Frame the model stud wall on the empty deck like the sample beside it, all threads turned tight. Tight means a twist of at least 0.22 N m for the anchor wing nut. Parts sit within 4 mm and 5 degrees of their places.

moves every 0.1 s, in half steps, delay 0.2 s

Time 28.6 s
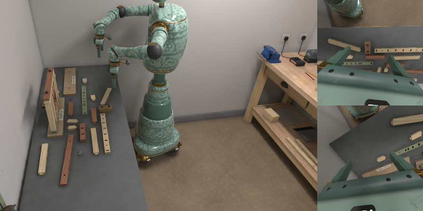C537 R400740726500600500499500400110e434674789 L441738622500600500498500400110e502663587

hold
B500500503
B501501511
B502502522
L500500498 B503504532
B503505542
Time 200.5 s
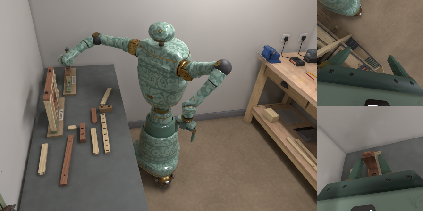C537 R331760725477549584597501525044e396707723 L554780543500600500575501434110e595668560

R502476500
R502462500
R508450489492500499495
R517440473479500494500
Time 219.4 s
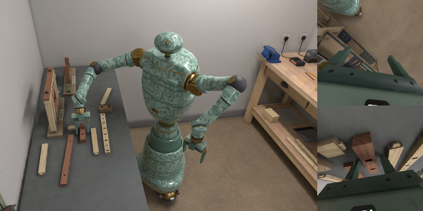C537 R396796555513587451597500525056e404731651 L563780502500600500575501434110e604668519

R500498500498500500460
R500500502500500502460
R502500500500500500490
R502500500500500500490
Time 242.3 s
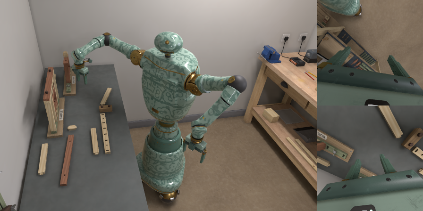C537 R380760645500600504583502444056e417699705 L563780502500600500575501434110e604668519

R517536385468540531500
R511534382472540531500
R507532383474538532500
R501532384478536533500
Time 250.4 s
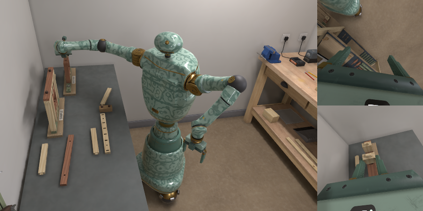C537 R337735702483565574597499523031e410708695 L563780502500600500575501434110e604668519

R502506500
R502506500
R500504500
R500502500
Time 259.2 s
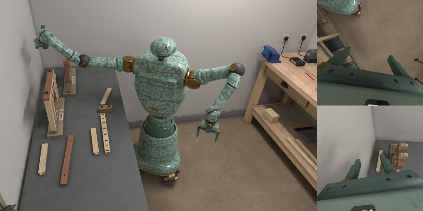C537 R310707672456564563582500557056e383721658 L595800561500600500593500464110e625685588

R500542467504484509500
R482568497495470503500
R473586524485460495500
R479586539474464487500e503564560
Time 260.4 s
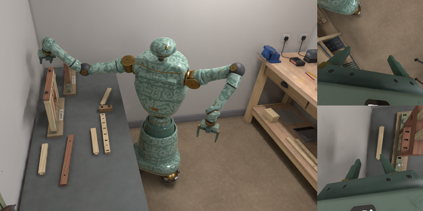C537 R310740676467587536587513547056e383740661 L595800561500600500593501464110e625685588

R512520514478556496500
R510518512478556498500
R508518510478556500500
R508518510477556502500
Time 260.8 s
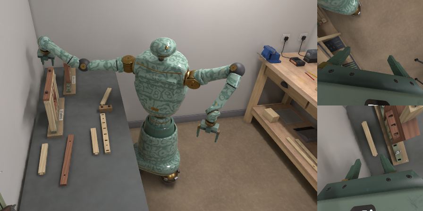C537 R312745679486594531599513505056e382730660 L595800561500600500593500464110e625685588

R507518507479556504500
R505516507480556507500
R503516507480556509500
R501516506482556511500
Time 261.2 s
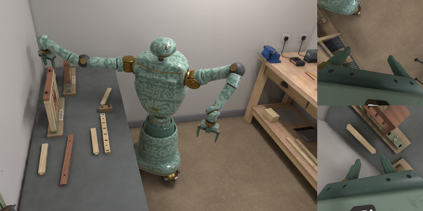C537 R314749681495598518592512462056e382724663 L595800561500600500593501464110e625685588

R501516506484556511500
R499516504483556513500
R497516504485556516500
R497518506487556516500
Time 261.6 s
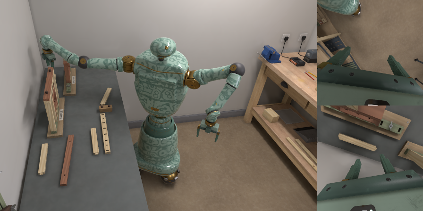C537 R314753682493599507566510426056e382726663 L595800561500600500593501464110e625685588

R497518504489556516500e506540481
R497516504493556517500
R497516506495556517500
R495518505495556517500
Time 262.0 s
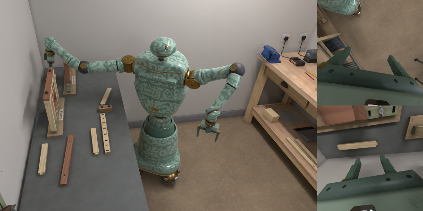C537 R313757683482598503528508404056e383734658 L595800561500600500593500464110e625685588

R495518505496556520500
R495518505499556518500
R495518503501558518500
R495518503503558517500
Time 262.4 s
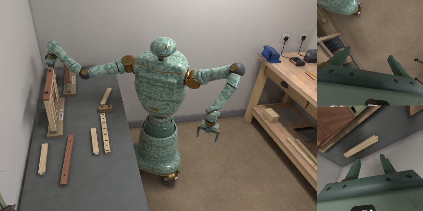C537 R312761684471595510485506401056e385742653 L595800561500600500593500464110e626685587

R495520503505558515500
R497520504506558513500
R498522502504558511500e505514495
R498522500503558509500e500504498
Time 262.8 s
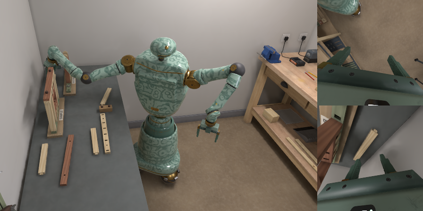C537 R311765685468591526443504418056e387749649 L595800561500600500593500464110e626685587

R498524498505560507500e498494498
R497528495505560507500
R497532493505556505500
R496540491503542505500
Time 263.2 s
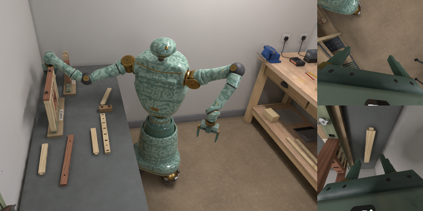C537 R310771684478588541413502450056e388751648 L595800561500600500593501464110e625685588

R492544488501524504500
R492536490500510502500
R495522495500504500500
R498512498
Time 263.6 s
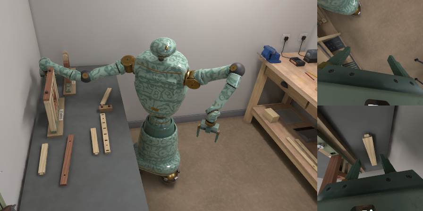C537 R309780682488587548403500475056e386747650 L595800561500600500593501464110e625685588

R498506498
R498504498
hold
R500500500
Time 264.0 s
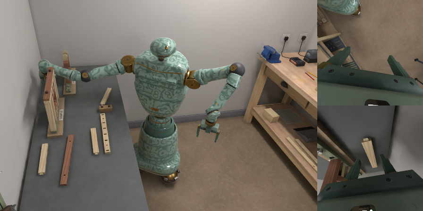C537 R308782681488587548403500476056e386747651 L595800561500600500593501464110e625685588

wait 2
R502514502
R501532504
R501548506
R501554504
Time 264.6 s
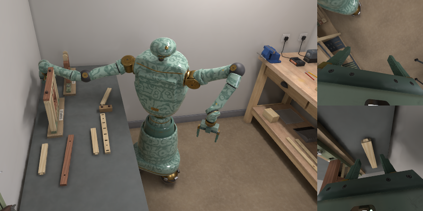C537 R308784681488587548403500476056e386747651 L595800561500600500593501464110e625685588

R502548502
R502534502
R500520502
R500510500
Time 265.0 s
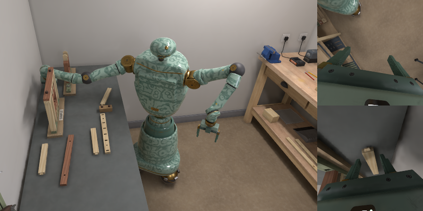C537 R309795682488587548403500476056e387752653 L595800561500600500593501464110e625685588

hold
R500500500
R500500500500500500460
R500500500500500500460
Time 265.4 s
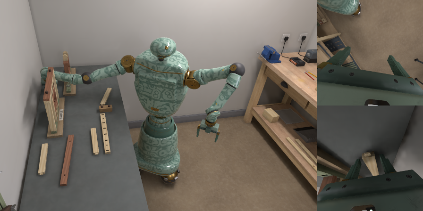C537 R309797682488587548403500476056e387753654 L595800561500600500593501464110e625685588

R500498500500500500464
hold
R502498502
hold
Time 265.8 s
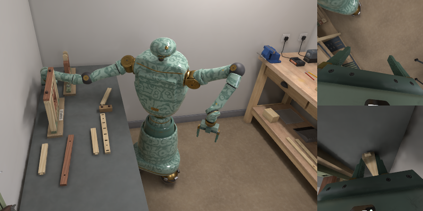C537 R308798682488587548403500476031e387753654 L595800561500600500593500464110e625685588

hold
hold
R500492500
R500482500
R503466505
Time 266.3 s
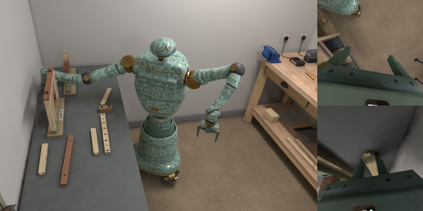C537 R309797682488587548403500476031e387753654 L595800561500600500593500464110e625685588

R507448507
R510426514
R514408523498500500500
R520396526487500496500
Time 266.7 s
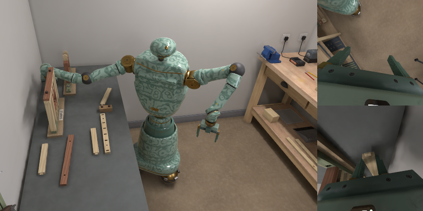C537 R309789683488587548403500476031e387752652 L595800561500600500593500464110e625685588

R524394523475498489500
R528404511468488486500
R533418500466474486500
R532434490470462484500
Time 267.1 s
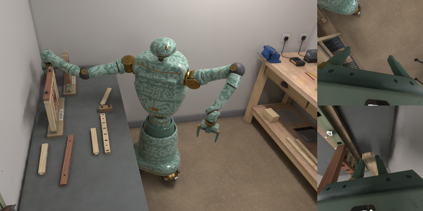C537 R314767688491593536403501474031e385741651 L595800561500600500593500464110e625685588

R531448483474452485500
R530458479479448484500
R531464477481446482500
R531470475483446481500
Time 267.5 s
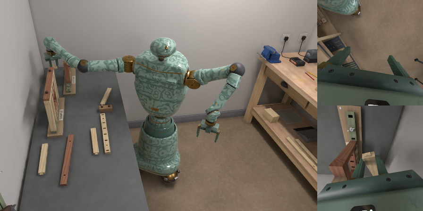C537 R320753685494599512416502445031e384727650 L595800561500600500593500464110e625685588

R531474475485446481500
R531476475489446480500e509456496
R533478476492446478500e509452496
R535478478494446479500e509456497
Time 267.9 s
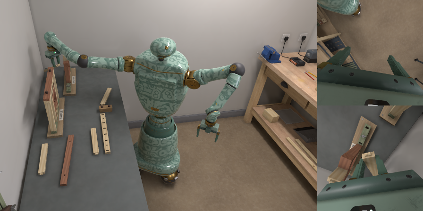C537 R327747680506600500446503416031e385718650 L595800561500600500593500464110e625685588

R534478482494446479500e511460498
R535480488496446477500e513466496
R536480492500444478500e512472488
R538482501502444480500e515478476
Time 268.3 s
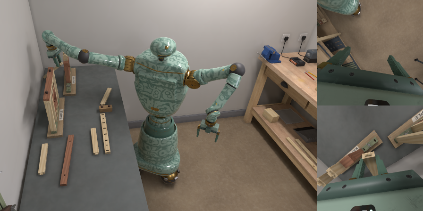C537 R334742675522598501485504401031e387708649 L595800561500600500593500464110e625685587

R539482507504446480500e514490468
R536482515506446479500e514500468
R535486521508444479500e513508460
R531490528509444481500e513526452
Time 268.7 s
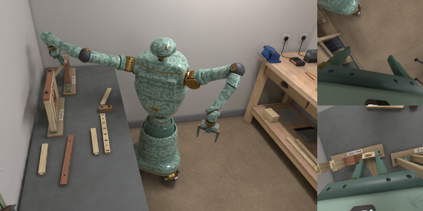C537 R343738675534593515527505404031e390704645 L595800561500600500593500464110e625685588

R529488532513444482500e509548449
R528490536515444482500e505572452
R524492537515444484500
R521492542517444487500
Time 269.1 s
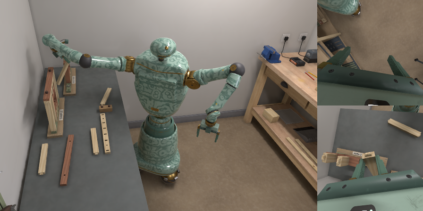C537 R349736682536586537565506424031e392709635 L595800561500600500593500464110e625685588

R518494544517444487500
R516494544518444489500
R516496546520444491500
R513496549521444494500
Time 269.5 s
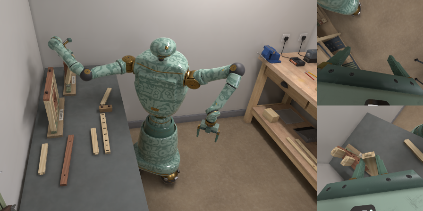C537 R354735690523577559590506458031e393731629 L595800561500600500593500464110e625685588

R511496551521444494500
R510496555523444496500
R507496562525446498500
R501494582526458501500
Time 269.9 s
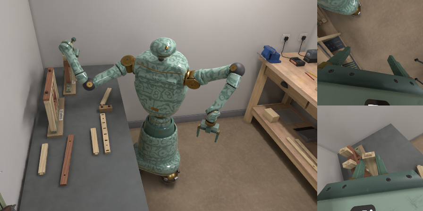C537 R356735701497566575600505500031e394753635 L595800561500600500593501464110e625685588

R494492599526472501500
R477490606520488502500
R456490606510500500500
R437490598503504496500
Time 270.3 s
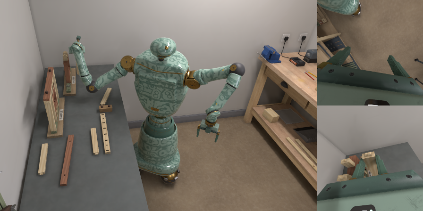C537 R356733719475550583596503528031e396769650 L595800561500600500593501464110e625685588

R423492590
R416494582498502498500
R413494576496502497500
R420500569
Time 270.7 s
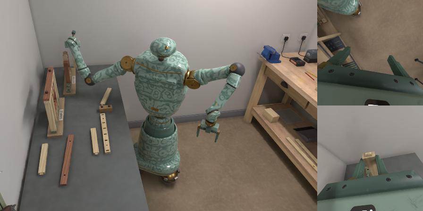C537 R342731740477548585597500526031e390763666 L595800561499600500593501464110e625685588

R432506559
R452516542
R469524525
R486522510
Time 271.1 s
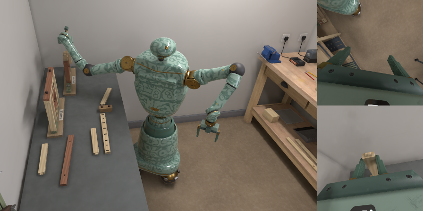C537 R326731754479550584597499525031e385751678 L595800561500600500593501464110e625685588

R495514503
R500508500
R500508500
R500508500
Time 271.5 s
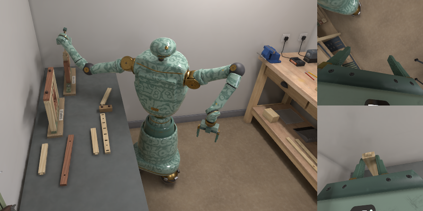C537 R323735756478550584597500525031e385750681 L595800561500600500593501464110e625685588

R500506500
R502504500
R502502500
hold
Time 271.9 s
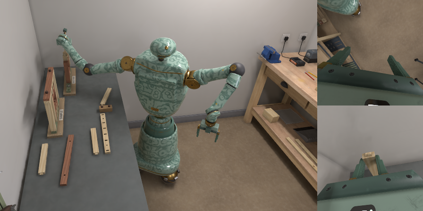C537 R323736756478550584597500525031e386751681 L595800561500600500593500464110e625685588

R500500500
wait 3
R503500494
R504502489
R507504485
R507506485
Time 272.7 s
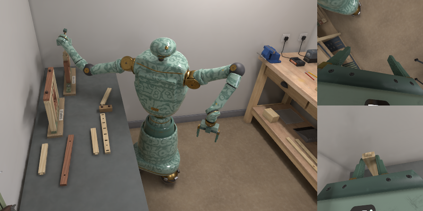C537 R323737756479550584597500525031e386751680 L595800561500600500593500464110e625685588

R506508487
R506508489e502512498
R503508492
R502508498
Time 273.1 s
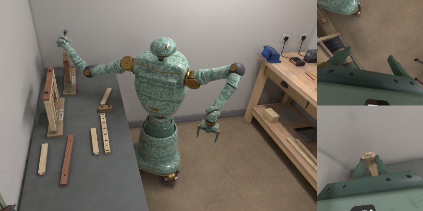C537 R324738753478550584597500525031e386754678 L595800561500600500593500464110e625685588

R500510500
R500512500
R500512500
R500512502
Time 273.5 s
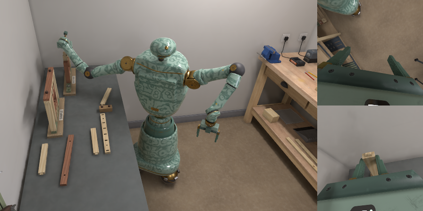C537 R325740752479550584597500525031e387756677 L595800561500600500593500464110e625685588

R500508502
hold
hold
R500500502
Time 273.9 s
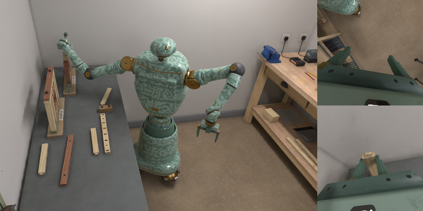C537 R325742751478550584597500525031e388757677 L595800561500600500593501464110e625685588

hold
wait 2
R500500500500500500513
hold
hold
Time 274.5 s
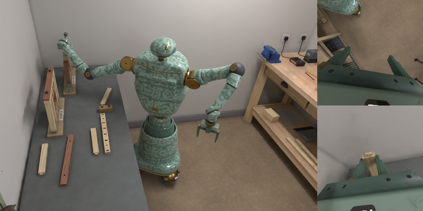C537 R325742752478550584597500525031e387757677 L595800561500600500593501464110e625685588

hold
hold
R502496502
R502490502
R498476510
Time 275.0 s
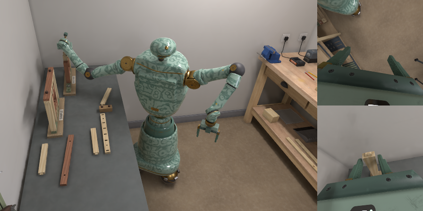C537 R325742751479550584597500525044e387757677 L595800561500600500593500464110e625685588

R492462519500500500512
R480450543504500503500
R469444568507500505500
R470434578513500508500
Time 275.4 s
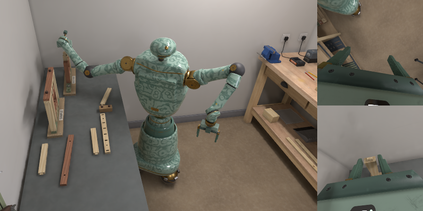C537 R324738754479550584597499525044e386753679 L595800561500600500593500464110e625685588

R477422573515498509500
R495406552511498508500
R517394528
R531390506498498500500
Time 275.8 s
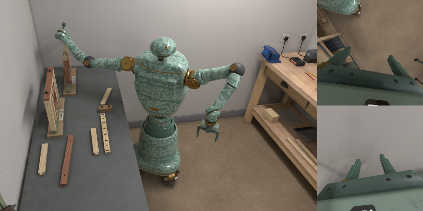C537 R318724769477542588597502525056e385738691 L595800561500600500593501464110e625685588

R538394491493500495500
R526422480491500494500
R508456469491500494500
R496492444491500494500
